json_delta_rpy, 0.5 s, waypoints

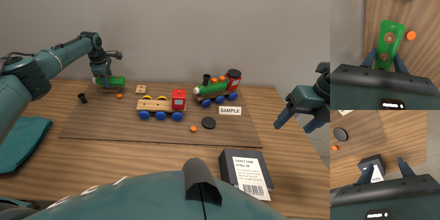R 402 -289 190, 1 0 -100, 1 -100 0, 67. L 642 390 67, 13 1 -99, -98 -12 -13, 49. Base. Head 10 49. Camera 106 14 528, 65 12 -75, 18 -98 0

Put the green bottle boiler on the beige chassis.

{"right": {"position": {"x": 0.1, "y": 0.2, "z": 0.1}}, "left": {"position": {"x": -22.0, "y": -80.7, "z": 29.4}, "rotation": {"roll": 0.0, "pitch": 0.1, "yaw": 0.1}, "grip": 0.42}, "head": {"pan": -0.1, "tilt": 0.0}}
